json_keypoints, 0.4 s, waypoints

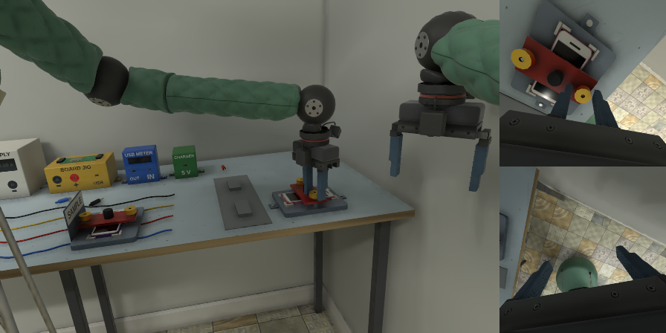R 700 -239 920, 0 0 -100, 0 -100 0, 110. L 754 21 809, 0 0 -100, -28 -96 0, 35. Base. Camera 113 -374 1131, 69 65 -32, 67 -74 -6
{"right": {"points": [700.6, -239.1, 1040.1, 700.3, -174.0, 920.2, 700.2, -304.0, 920.1]}, "left": {"points": [753.7, 21.0, 928.5, 745.7, -5.4, 808.5, 761.4, 47.6, 808.5]}, "base": [0.0, 0.0, 0.000]}

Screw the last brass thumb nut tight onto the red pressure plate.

{"right": {"points": [700.4, -238.9, 1040.3, 700.3, -174.0, 920.3, 700.2, -304.0, 920.4]}, "left": {"points": [753.0, 20.4, 928.4, 769.9, -1.1, 808.4, 736.4, 42.9, 808.5]}}
